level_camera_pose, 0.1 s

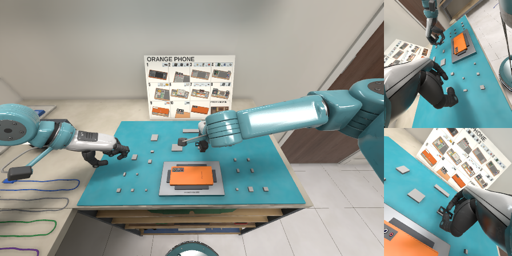R 35 394 296, -9 100 0, 1 0 100, 3, tips 18 33 107, 19 59 108, 6 43 67. L -246 372 214, 0 100 0, -90 0 -43, 14, tips 17 -27 106, 18 -67 108, 6 -43 74. Base. Head 0 46. Camera 467, 0 72 70, 100 0 0
R509598324491600500501500600003t500500500i500500500m500500500 L438593304500600500410500457014t500500500i500500500m500500500 B500500500 E500500

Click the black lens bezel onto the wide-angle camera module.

R499598315491600500502500600000t500502499i500497499 Lm500500501
